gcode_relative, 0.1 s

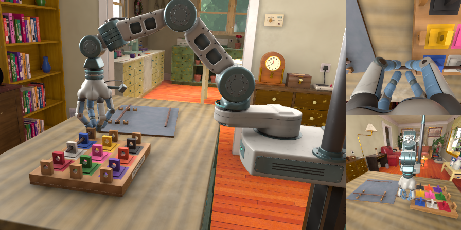R 665 118 67, 0 0 -100, 69 72 0, 22, tips 0 -21 157, 21 0 157, 0 20 157, -21 0 158. Base. Camera 230 978 396, 19 -94 -29, -98 -21 4

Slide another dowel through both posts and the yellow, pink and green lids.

G91 G1 X0.3 Y-3.1 Z3.9 A0.0 B0.0 C0.0 S13.2
M100 (thumb) 0.0 2.6 0.0
M100 (index) -2.6 0.0 0.0
M100 (middle) 0.0 -2.6 0.0
M100 (ring) 2.4 0.0 0.0
